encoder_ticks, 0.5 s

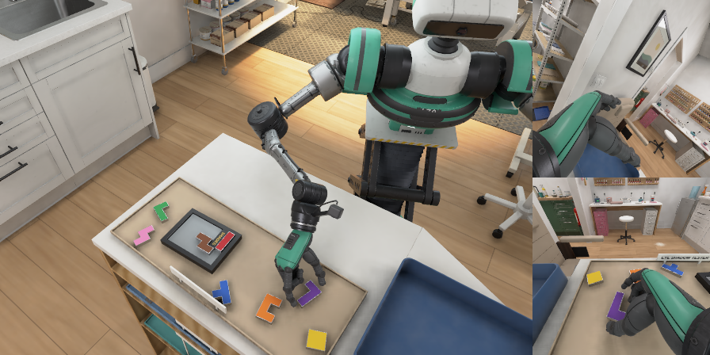R joints 45 53 -38 101 30 -59 93, 638 -273 28, 41 44 -80, 73 -68 1, 47, tips 15 4 125, 15 89 125, 6 43 74, -10 40 66, -21 39 60. L joints 74 41 -25 130 32 -89 115, 517 129 429, 69 -67 -27, -72 -68 -14, 96, tips 15 12 123, 21 -106 124, 4 -106 125, -13 -107 122, -28 -104 102. Torso joints 235. Base. Camera 1082 -292 836, -69 -12 -71, -17 99 0
2555,2649,1617,3193,2395,1372,3106,47,15,4,125,15,89,125,6,43,74,-10,40,66,-21,39,60,2888,2518,1758,3530,2414,1036,3360,96,15,12,123,21,-106,124,4,-106,125,-13,-107,122,-28,-104,102,235,0,0,2048

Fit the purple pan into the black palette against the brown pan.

2545,2645,1614,3186,2385,1385,3109,47,15,4,125,15,89,125,6,43,74,-10,40,66,-21,39,59,2888,2518,1758,3530,2414,1036,3360,96,15,12,123,21,-106,124,4,-106,125,-13,-107,122,-28,-104,102,235,0,0,2048
